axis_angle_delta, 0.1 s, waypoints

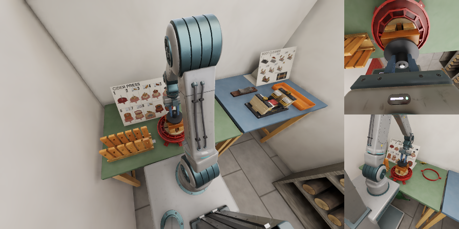R 397 -24 202, -31 1 -95, -4 -100 0, 31. Base. Camera -6 126 763, 57 -19 -80, -32 -95 0

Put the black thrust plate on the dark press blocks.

position: 0.1 0.0 -1.8; rotation: -0.62 0.41 0.67 0.8; gripper: 0.0
base: 0.0 0.0 0.0
